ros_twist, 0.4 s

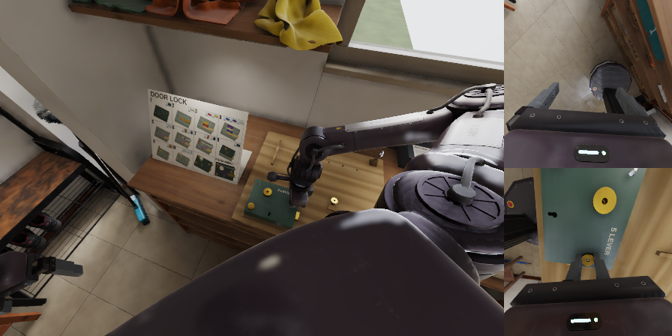R 288 -305 71, 0 0 -100, 82 -57 0, 22. L 333 311 264, 0 0 -100, 0 -100 0, 110. Base. Head -30 56. Camera 116 -36 697, 49 -28 -83, -50 -86 0

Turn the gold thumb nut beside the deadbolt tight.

right_twist: {linear: {x: 0.000, y: 0.000, z: 0.000}, angular: {x: 0.00, y: 0.00, z: -2.22}}
right_gripper: {position: 0.012}
left_twist: {linear: {x: 0.000, y: 0.000, z: 0.000}, angular: {x: 0.00, y: 0.00, z: 0.00}}
left_gripper: {position: 0.110}
cmd_vel: {linear: {x: 0.000, y: 0.000}, angular: {z: 0.000}}
head: {pan: 0.00, tilt: 0.00}
